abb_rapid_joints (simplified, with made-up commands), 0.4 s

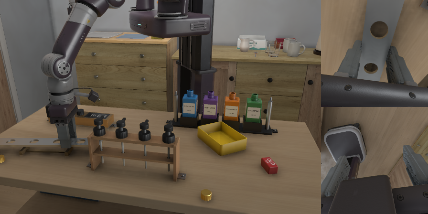R joints 35 19 27 103 0 31 -35, 356 -391 262, 0 0 -100, 0 -100 0, 94. L joints 30 78 17 45 -1 41 -53, 505 448 43, -1 0 -100, 39 92 0, 43. Torso joints 842. Base. Camera 516 1260 453, -33 -87 -38, -93 36 -2
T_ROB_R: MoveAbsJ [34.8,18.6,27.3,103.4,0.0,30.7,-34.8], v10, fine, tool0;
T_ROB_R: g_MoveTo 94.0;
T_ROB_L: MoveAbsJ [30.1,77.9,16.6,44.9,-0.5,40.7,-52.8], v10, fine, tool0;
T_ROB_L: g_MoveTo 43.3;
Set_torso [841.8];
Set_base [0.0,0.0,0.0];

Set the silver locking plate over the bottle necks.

T_ROB_R: MoveAbsJ [34.8,18.6,27.4,103.5,0.0,30.6,-34.8], v10, fine, tool0;
T_ROB_L: MoveAbsJ [33.6,53.1,25.3,65.2,-0.4,36.4,-57.7], v300, fine, tool0;
T_ROB_L: g_MoveTo 35.5;
Set_base [0.2,-0.1,0.0];
